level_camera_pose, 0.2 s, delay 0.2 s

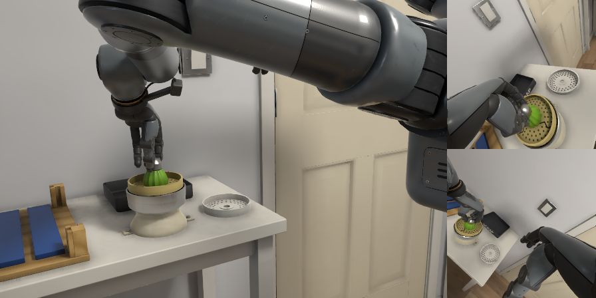R 109 31 830, 0 100 0, -57 0 82, 96, tips 17 -13 122, 29 106 123, 6 107 125, -18 107 121. L -150 208 809, 2 100 -1, 1 -1 -100, 16, tips 16 -32 122, 25 -68 125, 6 -62 123, -14 -60 121. Base. Camera 344, -1 22 97, 100 4 0
R527508457500600500443500582096t500500500i500500500m500500500r500500500 L462552452502600499501499400016t500500500i500500500m500500500r500500500 B500500500

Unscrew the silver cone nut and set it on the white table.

R527508458500600500443500582096 L463552452502600500561499421002t507480493i498518494m500502499
